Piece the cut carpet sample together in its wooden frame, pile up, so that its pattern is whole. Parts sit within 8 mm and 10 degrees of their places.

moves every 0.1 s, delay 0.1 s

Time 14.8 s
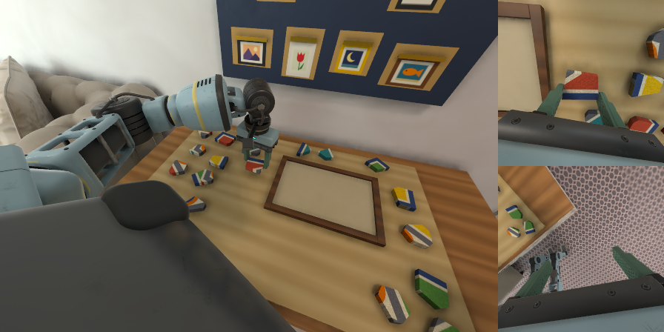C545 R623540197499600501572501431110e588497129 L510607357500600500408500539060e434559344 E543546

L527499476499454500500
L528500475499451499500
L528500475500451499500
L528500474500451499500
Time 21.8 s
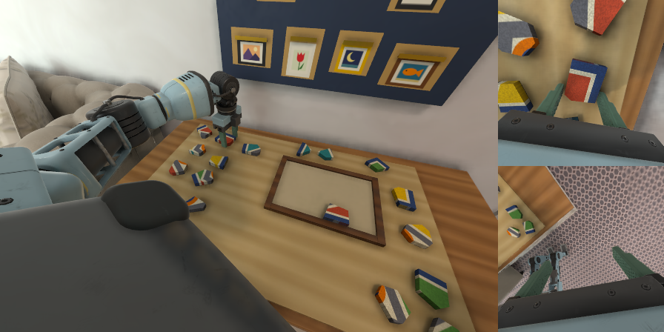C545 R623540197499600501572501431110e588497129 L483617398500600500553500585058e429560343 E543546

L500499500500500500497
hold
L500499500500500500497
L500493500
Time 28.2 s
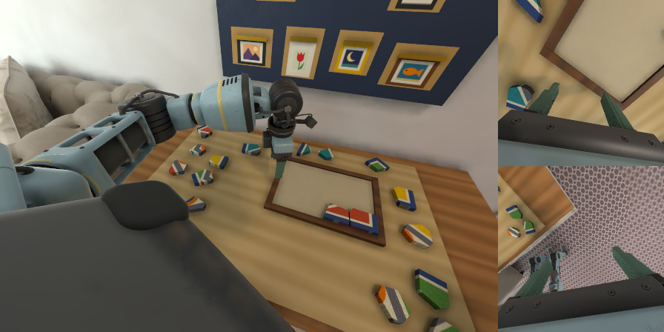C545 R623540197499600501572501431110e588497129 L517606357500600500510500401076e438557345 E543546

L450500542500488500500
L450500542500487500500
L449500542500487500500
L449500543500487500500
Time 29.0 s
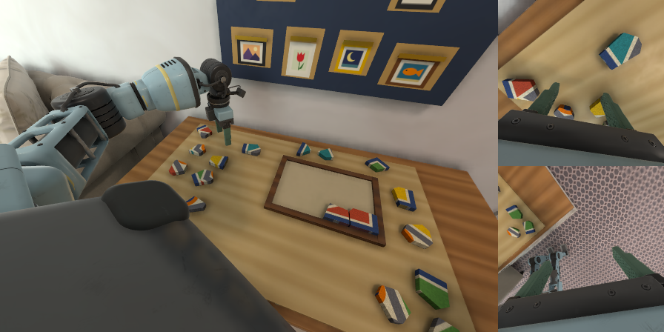C545 R623540197499600501572501431110e588497129 L476606392501600499544499410076e418553341 E543546

L456505537500489500500
L464506530500491500500
L477507520501494500500
L487506512501497500500
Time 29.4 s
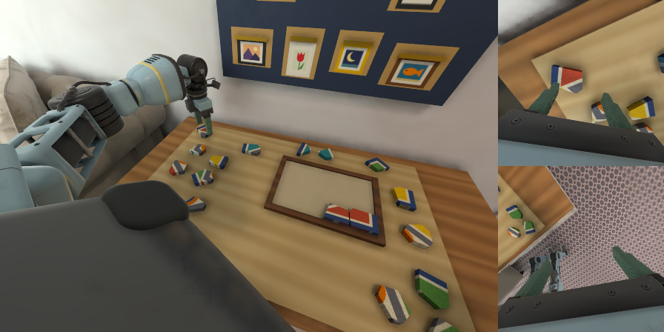C545 R623540197499600501572501431110e588497129 L457608408500600499559499419076e418552341 E543546

L494504506500498501500
L498501502500499501500
L500500500
hold
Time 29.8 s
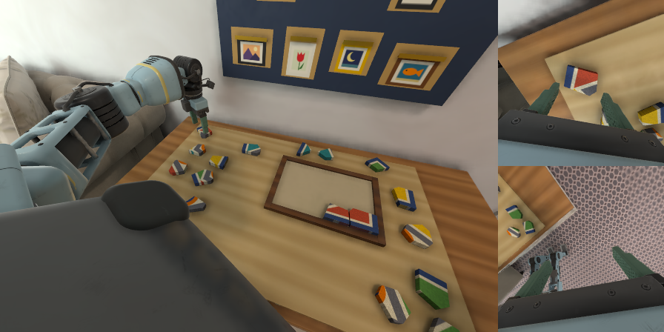C545 R623540197499600501572501431110e588497129 L454609411500600499562500421076e420553342 E543546

hold
L500508500
L500516500500500500497
L500518500500500500496
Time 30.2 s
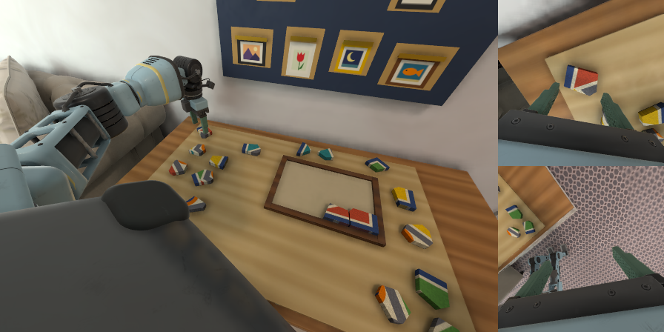C545 R623540197499600501572501431110e588497129 L453610411500600500562500421076e419553342 E543546

L500514501
L500509500
L500503500500500500497
L500500500
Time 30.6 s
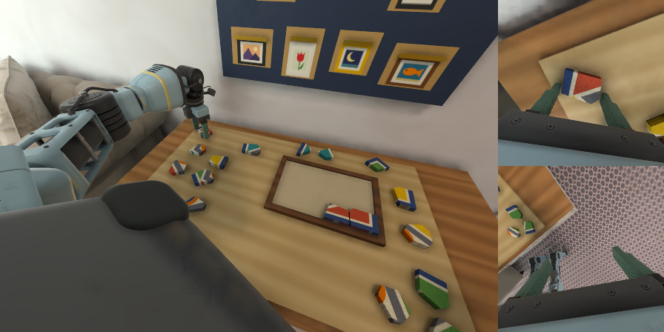C545 R623540197499600501572501431110e588497129 L453617411500600500562500421072e420555342 E543546

L500500500500500500497
hold
L500498500500500500497
L500492500
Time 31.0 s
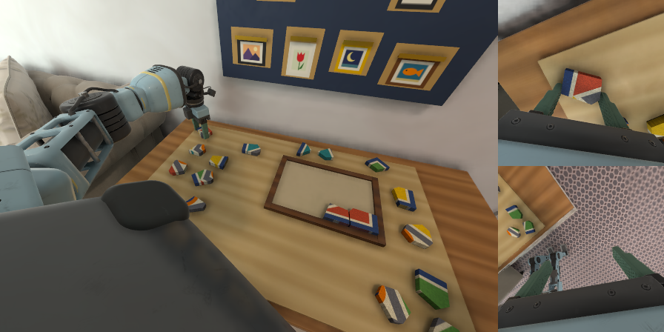C545 R623540197499600501572501431110e588497129 L453617411500600500562500421066e420555342 E543546

L501485500500501500500e498491500
L507480496500504500500
L515480490500509500500
L527485482500516500500
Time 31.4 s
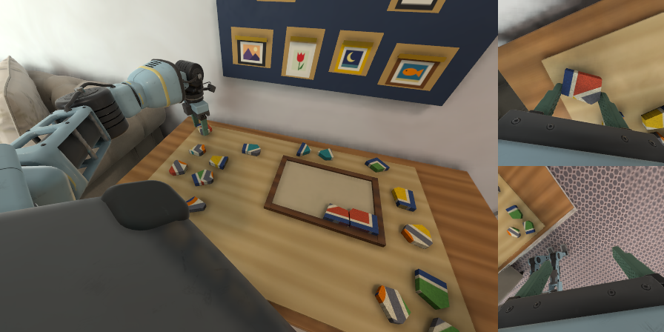C545 R623540197499600501572501431110e588497129 L455611410500600500560500420066e419553342 E543546

L538491475500522500500
L547497469500527500500
L553499465500531500500
L556500463500533500500
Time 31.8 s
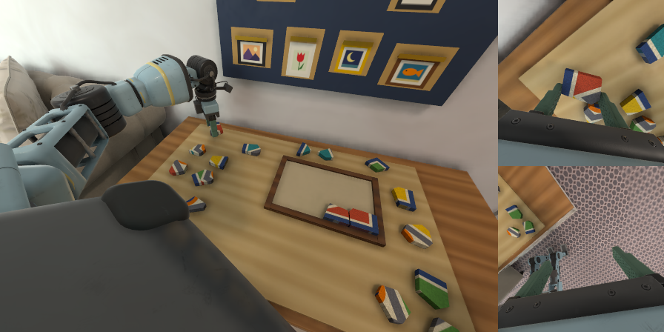C545 R623540197499600501572501431110e588497129 L469607400500600500533500406066e419552342 E543546

L556500463500532500500
L555500463499532500500
L555500464499532500500e530502506
L555500464500532500500
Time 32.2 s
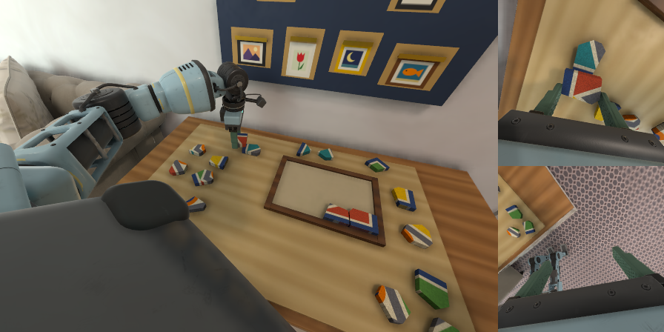C545 R623540197499600501572501431110e588497129 L493607384500600500484500401066e428555344 E543546

L556500464500532500500
L556500463500533500500
L556500463500533500500
L555500463500532500500
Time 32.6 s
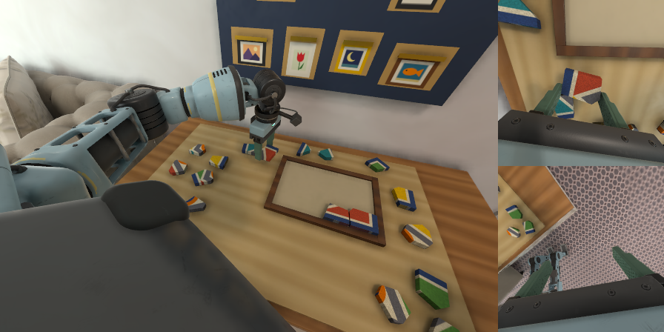C545 R623540197499600501572501431110e588497129 L517607368500600500440500420066e444556345 E543546

L555500464500531500500
L556500464500532500500
L556500464500532499500
L556500463500533499500
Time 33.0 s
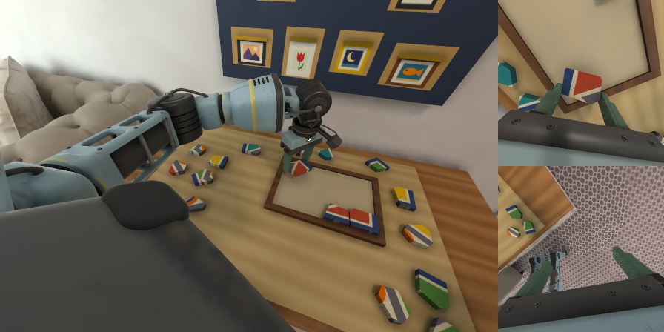C545 R623540197499600500572501431110e588497129 L544607350500600500407500463066e470556341 E543546

L555500464500532500500
L555501463500532500500
L552502465500531500500
L543504471500526500500
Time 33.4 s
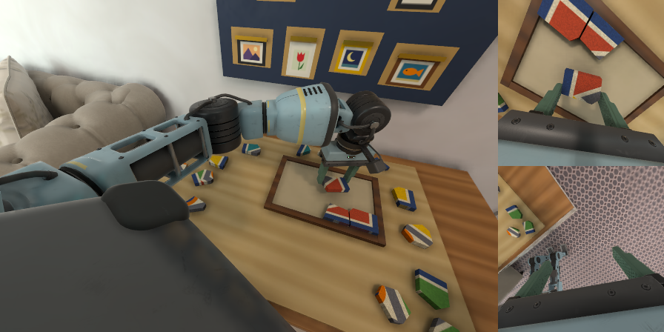C545 R623540197499600500572501431110e588497129 L565607336500600500400500504066e488555333 E543546

L534505478501520499500
L521504487501512499500
L511502493500507499500
L504501497
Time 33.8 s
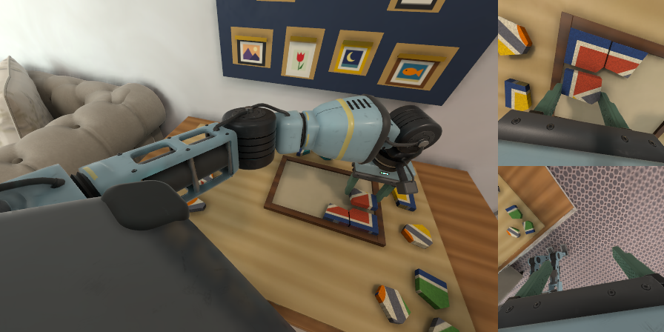C545 R623540197499600501572501431110e588497130 L579609326500600500406500534066e502554322 E543546

hold
hold
hold
L500504501
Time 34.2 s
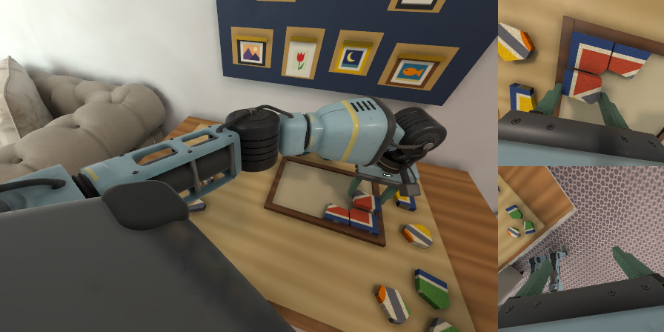C545 R623540197499600501572501431110e588497129 L580609325500600500407501536066e503554321 E543546

L500507502
L500510501
L500511500
L501509499500500501500
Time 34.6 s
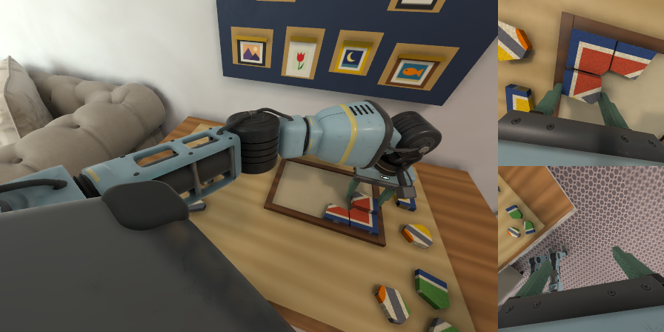C545 R623540197499600501572501431110e588497129 L580612326501600500407501536066e503555321 E543546

L501505498
hold
hold
hold
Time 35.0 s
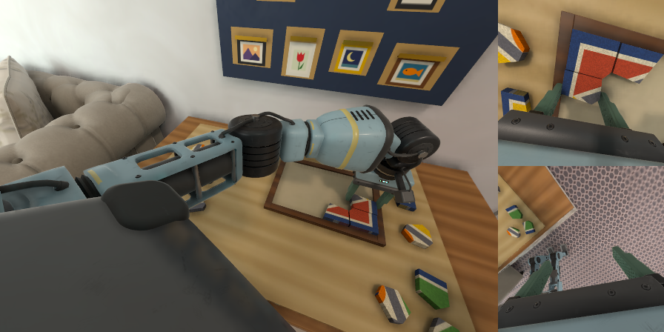C545 R623540197499600501572501431110e588497129 L581614325500600500407500536066e504556320 E543546

L500500500500500500505
hold
hold
hold
L500495500
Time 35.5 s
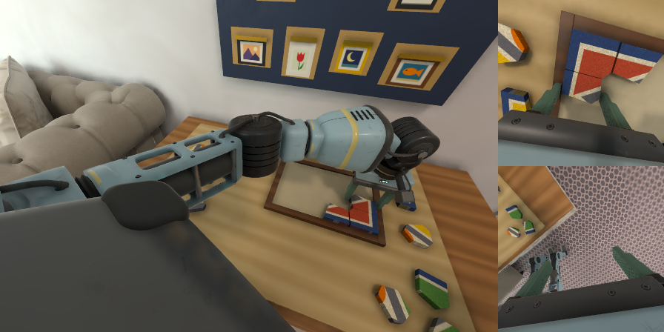C545 R623540197499600501572501431110e588497129 L581614325500600500407500536071e504556320 E543546

L500487500
L500479500
L500475500
L500480500
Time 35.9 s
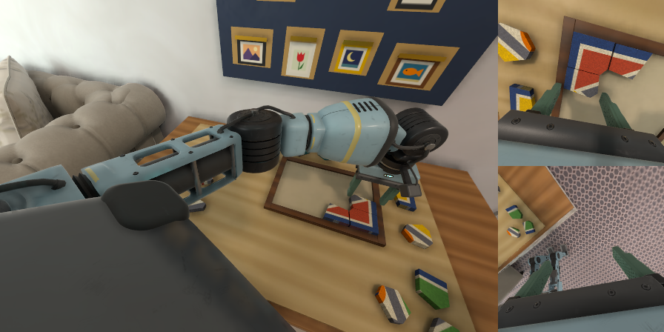C545 R623540197499600501572501431110e588497129 L581608325500600500407500536071e504554320 E543546

L500491500
hold
hold
hold
B501497500
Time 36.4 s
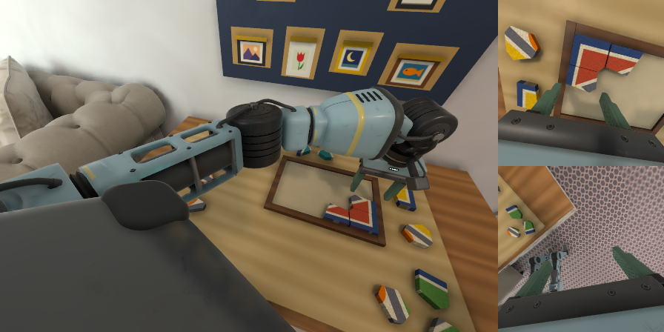C545 R623540197499600501572501431110e588497129 L581604325500600500407500536071e504551321 E543546

B503493499
B505488499
B506482498
B508477498
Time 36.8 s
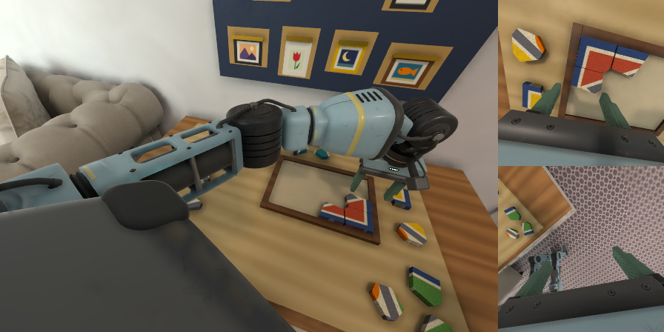C546 R623539197499600501572501431110e587497130 L581604325500600500407500536071e503551321 E543546

B510474497
B511470497
B512467497
B513465497
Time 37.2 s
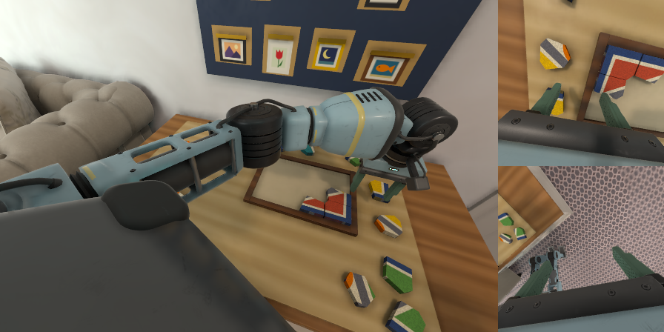C546 R623539197499600500572501431110e586497130 L581604325500600500407500536071e502551321 E543546

B514464496
B514463496
B513463496
B513464497
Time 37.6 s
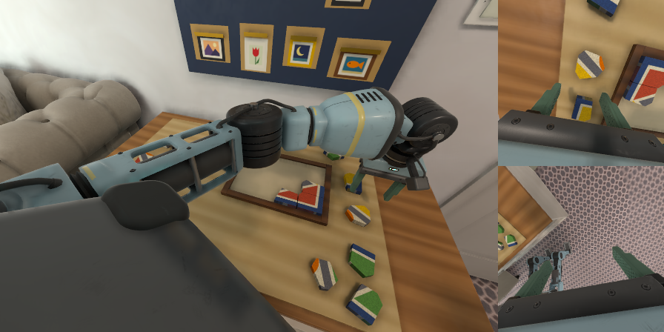C546 R623540197499600501572501431110e586497130 L581604325500600500407500536071e502551321 E543546

B513466497
B512467497
B511470497
B510474497
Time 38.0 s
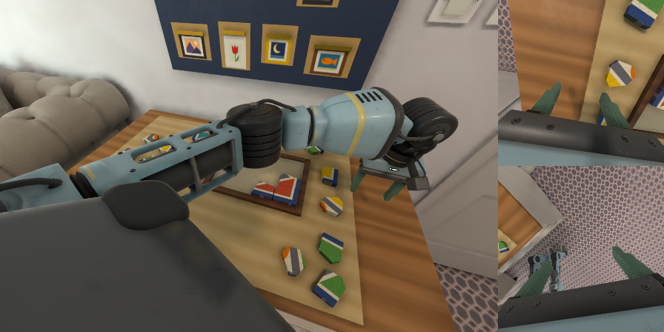C546 R623540197499600501572501431110e586497130 L581604325500600500407500536071e502551321 E543546

L499499500 B508478498
B506483498
B505488499
B503492499
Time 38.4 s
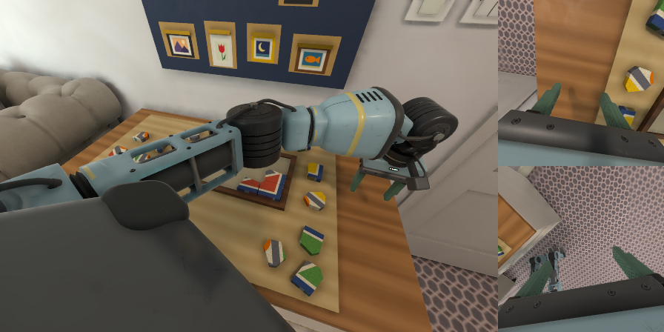C545 R623540197499600501572501431110e587497130 L581604325500600500407500536071e503551321 E543546

hold
hold
hold
hold
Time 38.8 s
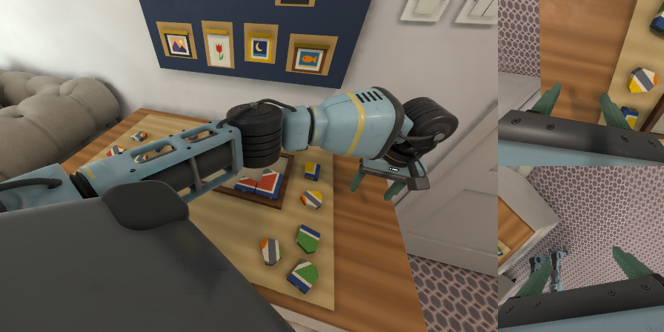C545 R623540197499600501572501431110e588497129 L581604325500600500407500536071e504551321 E543546

hold
hold
hold
L497504506497495501491
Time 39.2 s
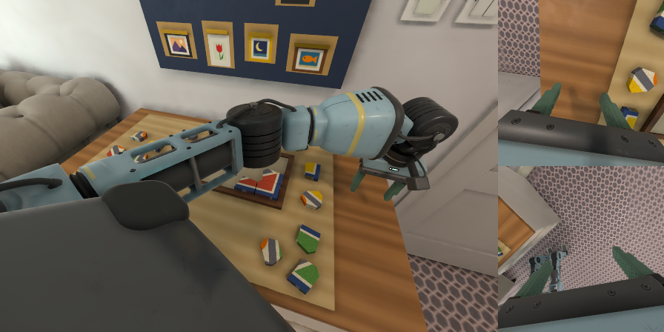C545 R623540197499600501572501431110e588497129 L581604325500600500407500536071e504551321 E543546

L494507513495488501500
L490506523494478501500
L487502532493470501500
L483500540493463500500
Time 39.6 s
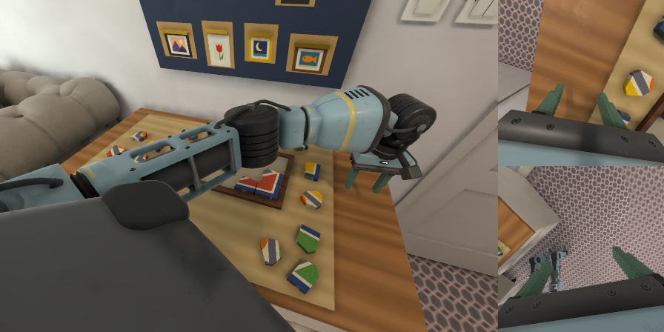C545 R623540197499600501572501431110e588497129 L578606332499600493401500513062e503552322 E543546

L481500543493459499500
L480500547493456498500
L480500547494456497500
L481500546495456496500
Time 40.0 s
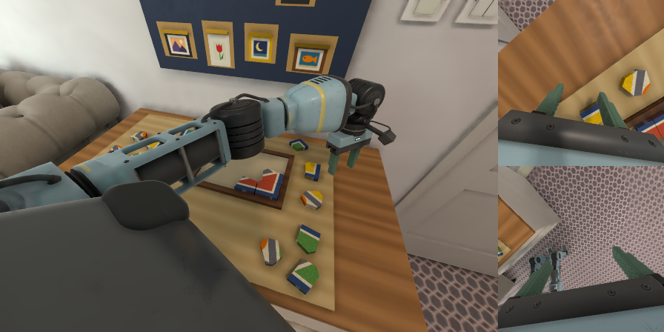C545 R623540197499600501572501431110e588497129 L570606351508598484412500453062e496552327 E543546

L481500546495456495500
L480499547496456494500
L480500547497456494500
L481502546498457494500
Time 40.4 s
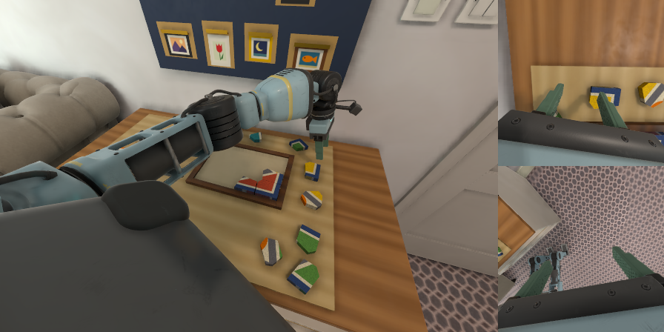C545 R623540197499600501572501431110e588497129 L562606371525596489458500409062e485554335 E543546

L482504544499459493500
L485506536500465495500
L488508528500473499500
L493507518500483500500
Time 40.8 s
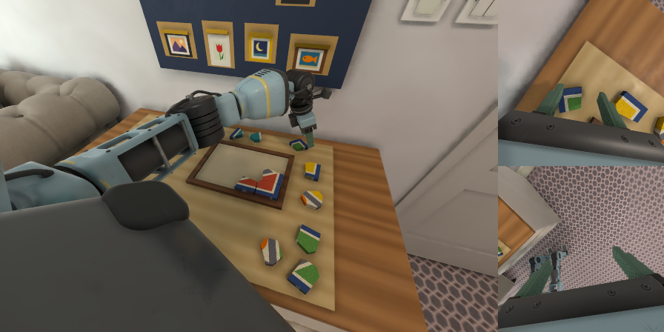C545 R623540197499600501572501431110e588497129 L554608390534594506517500401062e475556339 E543546

L496505510500491500500
L498503504500496500500
hold
hold
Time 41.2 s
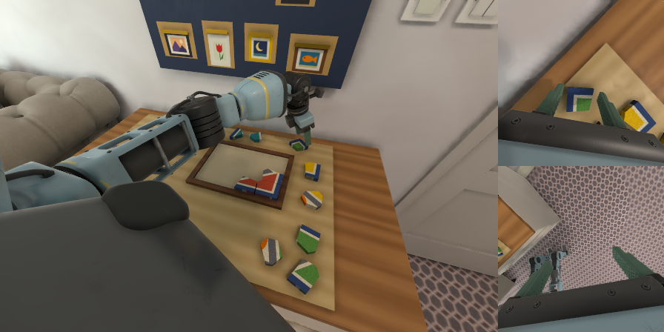C545 R623540197499600501572501431110e588497129 L553610392533594508526500403062e475556339 E543546

L501507500
L501513500501500500497
L500515500
L500513500
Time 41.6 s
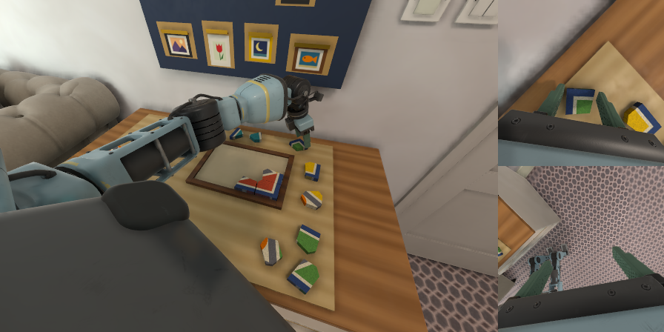C545 R623540197499600501572501431110e588497129 L553613392533594509526500403059e475558339 E543546

L500509500
L501503499500501500497
L501500499500501500496
L500500500500500500497
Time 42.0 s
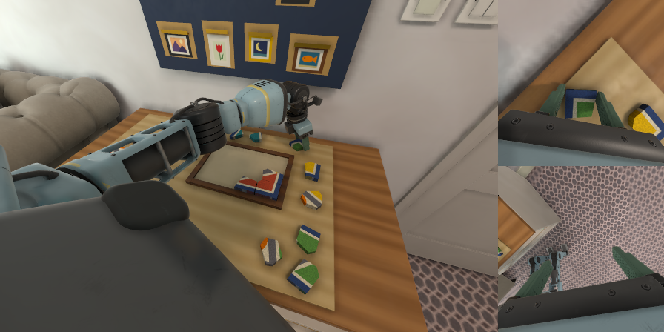C545 R623540197499600501572501431110e588497129 L553616392533594509525500403055e476559338 E543546

hold
L500498500500500500497
L500492500
L499485500500499500500
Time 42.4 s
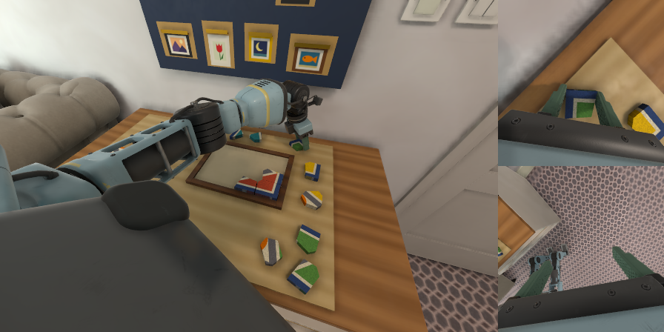C545 R623540197499600501572501431110e588497129 L553616392533594509525500403052e476559338 E543546

L492480497500494500497
L483480493499488500496
L474486490499482500500
L481495492500486500500
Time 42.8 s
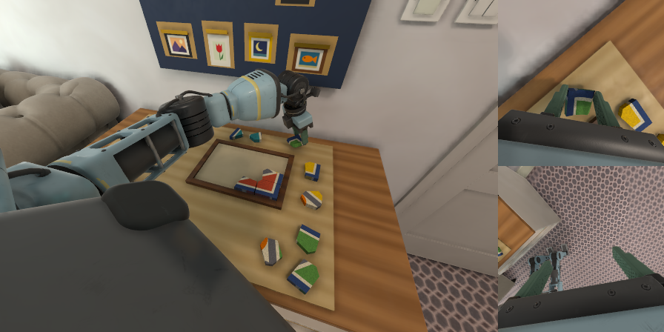C545 R623540197499600501572501431110e588497129 L549608390532594513537500407047e468557342 E543546

L493500497
hold
L500500500500500500500
L499500500500500500503
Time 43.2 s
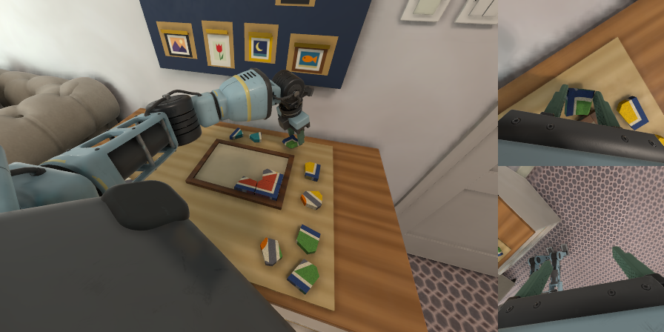C545 R623540197499600501572501431110e588497129 L545607389530594516545500411047e460558343 E543546

hold
hold
hold
hold
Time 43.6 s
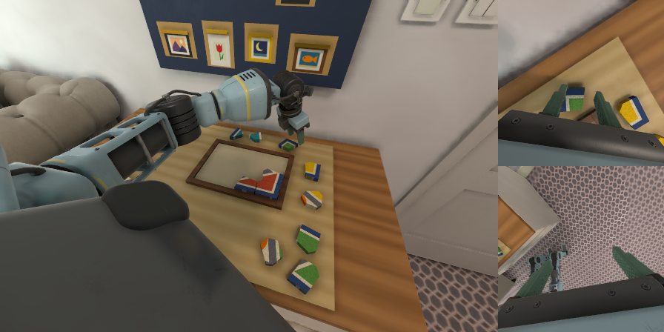C545 R623540197499600501572501431110e588497129 L545607389530594516545500411050e460558343 E543546

hold
L499497500498505504509
L497495501496512509500
L495496502496522511500
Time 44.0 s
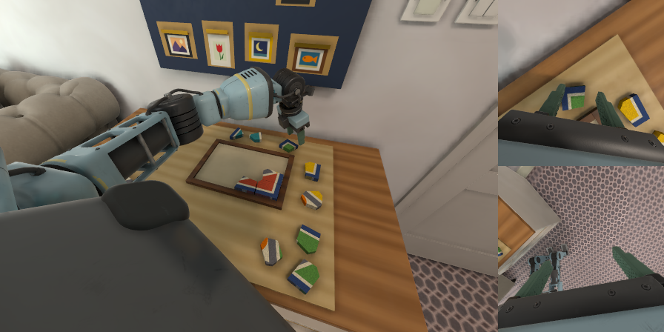C545 R623540197499600501572501431110e588497129 L545606389528595513540500409059e462557343 E543546

L493499503497530512500
L491501503498536512500
L490501504500541512500
L489502504503543512500
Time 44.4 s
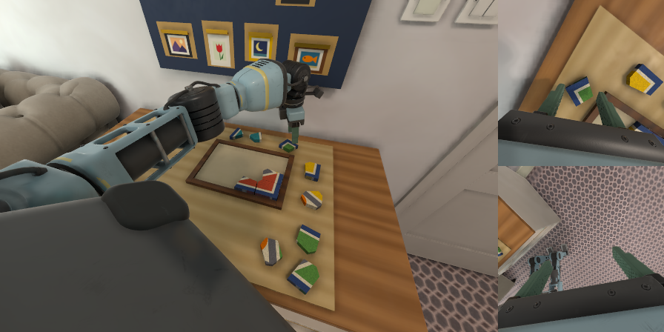C545 R623540197499600501572501431110e588497129 L541606390513599499495500400059e475552340 E543546

L489503504504542511500
L490506504503536507500
L492508503501528503500
L495508503501517501500
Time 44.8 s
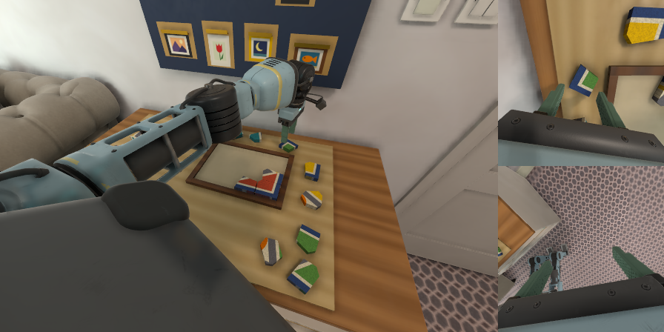C545 R623540197499600501572501431110e588497130 L537608392500600500442500418059e485549336 E543546

L497506502500509500500
L499503500500504500500
hold
hold
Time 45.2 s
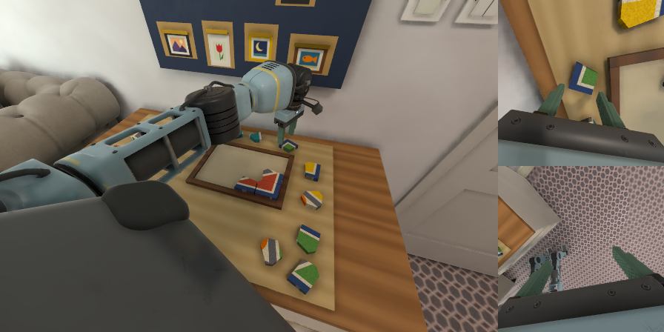C545 R623540197499600501572501431110e588497129 L536610393500600500432500427059e484550336 E543546

hold
L500507501
L499515501500499500497
L500518500
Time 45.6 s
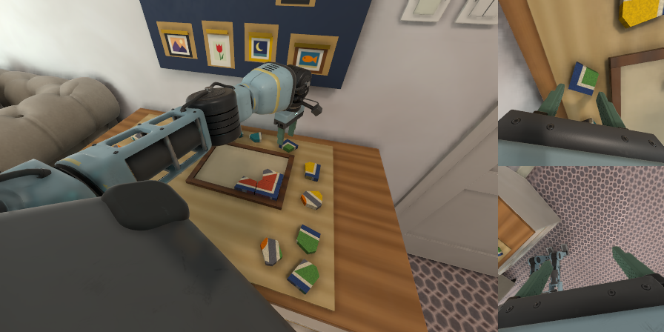C545 R623540197499600501572501431110e588497129 L536612393500600500433500426058e485551336 E543546

L500514501
L500508500
L500503500500500500497
hold
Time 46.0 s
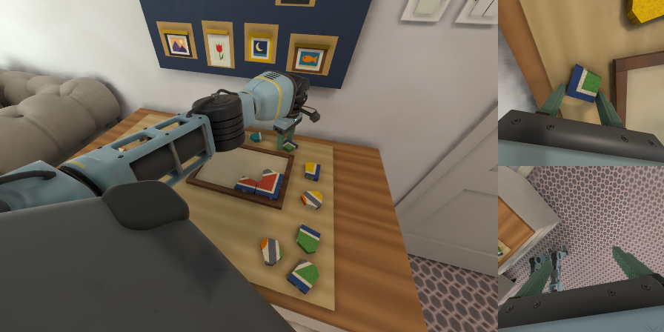C545 R623540197499600501572501431110e588497129 L536617393500600500433500426053e487553334 E543546

L500500500500500500497
hold
L500500500500500500497
hold
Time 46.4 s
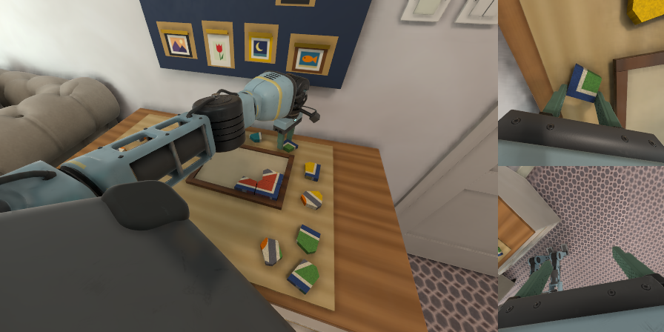C545 R623540197499600501572501431110e588497129 L536617393500600500433500426048e487553334 E543546

L500499500
L500492500
L499485500
L495482497500496500500
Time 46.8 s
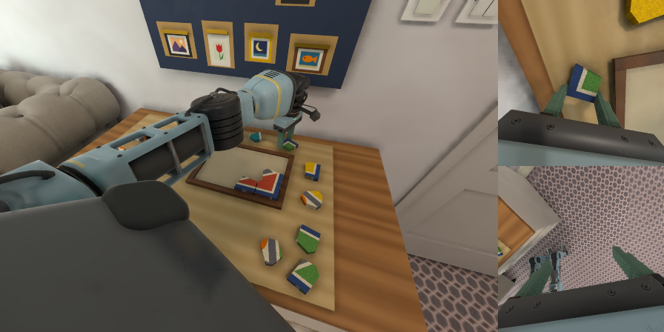C545 R623540197499600501572501431110e588497129 L536615393500600500433500426049e486553334 E543546

L490484493500492500500
L484487491500487500500
L478491487500482500500
L473494483499478500500
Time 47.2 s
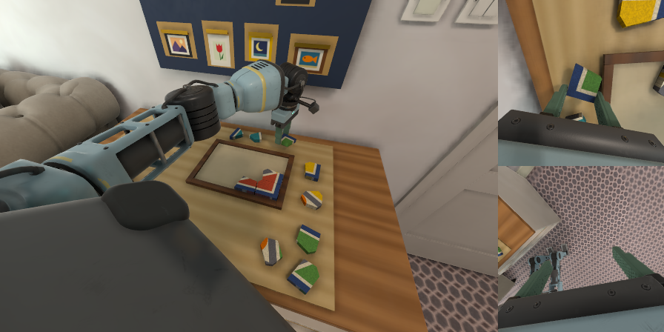C545 R623540197499600501572501431110e588497129 L531608390500600500445500417049e473551341 E543546

L468496479499473499500
L461498475500467499500
L454500471499462500500
L449500468499458500500
